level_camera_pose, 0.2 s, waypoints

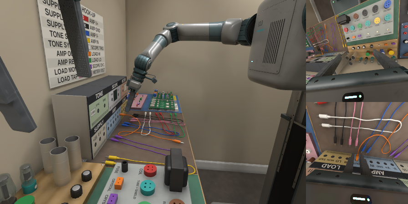R -128 288 849, -31 95 3, -8 0 -100, 21. L -135 54 237, 0 94 33, -16 33 -93, 128. Base. Camera 367, 1 28 96, 100 -3 0
R468572462469595503492500400021 L466514309500594533484533407128 B500500500

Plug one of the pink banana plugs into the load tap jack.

R481571464469595502492500400021 L466513309501594533484533407128 B501500500
